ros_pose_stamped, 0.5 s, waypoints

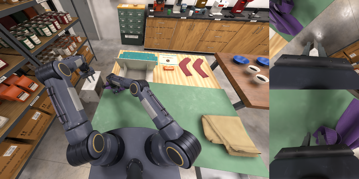R 539 189 818, 0 0 -100, 91 41 0, 26. L 590 397 957, 0 -1 -100, -63 78 0, 26. Base. Head 0 55. Camera 46 2 1589, 57 0 -82, 0 -100 0
right_pose: {position: {x: 0.5390, y: 0.1885, z: 0.8179}, orientation: {x: 0.543, y: 0.840, z: 0.000, w: 0.000}}
right_gripper: {position: 0.0257}
left_pose: {position: {x: 0.5905, y: 0.3968, z: 0.9573}, orientation: {x: 0.334, y: -0.943, z: 0.002, w: 0.003}}
left_gripper: {position: 0.0257}
base: {forward: 0.0000, left: 0.0000, turn_left: 0.000}
head: {pan: 0.000, tilt: 0.960}

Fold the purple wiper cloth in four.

right_pose: {position: {x: 0.5416, y: 0.1898, z: 0.8158}, orientation: {x: 0.543, y: 0.840, z: 0.000, w: 0.000}}
